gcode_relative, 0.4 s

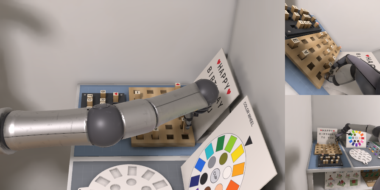R 591 -297 69, 0 0 -100, 60 80 0, 4, tips 13 28 104, 13 52 105, 6 37 58, -8 34 52. Base. Camera -194 -986 927, 53 60 -60, 77 -64 4

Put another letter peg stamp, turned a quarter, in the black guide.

G91 G1 X-11.4 Y37.1 Z16.1 A0.1 B0.0 C14.0 S0.0
M100 (ring) 0.0 1.0 -1.6
